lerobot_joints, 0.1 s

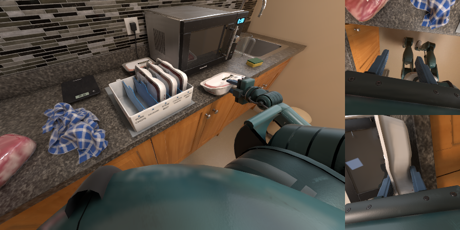R joints 138 136 -136 117 -126 24 89, 408 -543 954, 95 -16 -29, -30 -4 -95, 34. L joints 149 63 -108 120 130 -106 59, 298 258 1180, 1 0 -100, 0 -100 0, 59. Torso joints 379. Base. Head -29 49. Camera 98 -38 1304, 58 -32 -75, -48 -88 0
{"right_j1.pos": 137.9, "right_j2.pos": 136.3, "right_j3.pos": -136.0, "right_j4.pos": 117.0, "right_j5.pos": -126.3, "right_j6.pos": 24.2, "right_j7.pos": 88.6, "right_grip.pos": 31, "left_j1.pos": 148.6, "left_j2.pos": 62.5, "left_j3.pos": -107.7, "left_j4.pos": 119.8, "left_j5.pos": 130.2, "left_j6.pos": -106.5, "left_j7.pos": 59.1, "left_grip.pos": 54, "t1.pos": 379.1, "forward.pos": 0.0, "left.pos": 0.0, "turn_left.pos": 0.0, "pan.pos": -28.6, "tilt.pos": 48.8}

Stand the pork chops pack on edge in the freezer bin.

{"right_j1.pos": 138.7, "right_j2.pos": 130.4, "right_j3.pos": -132.4, "right_j4.pos": 118.8, "right_j5.pos": -127.3, "right_j6.pos": 37.9, "right_j7.pos": 93.7, "right_grip.pos": 25, "left_j1.pos": 148.7, "left_j2.pos": 62.7, "left_j3.pos": -107.7, "left_j4.pos": 119.9, "left_j5.pos": 130.2, "left_j6.pos": -106.5, "left_j7.pos": 59.0, "left_grip.pos": 54, "t1.pos": 379.3, "forward.pos": 0.0, "left.pos": 0.0, "turn_left.pos": 0.0, "pan.pos": -28.6, "tilt.pos": 48.7}
